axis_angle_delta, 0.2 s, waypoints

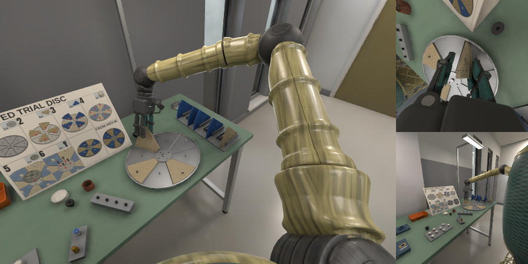R 766 -154 94, -21 28 -94, 55 -76 -35, 40. Base. Head -31 41. Camera 123 -44 612, 65 -39 -65, -52 -86 0

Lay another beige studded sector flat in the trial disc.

position: 0.0 0.0 0.1; rotation: -0.77 -0.60 0.23 0.8; gripper: 4.6
base: 0.0 0.0 0.0
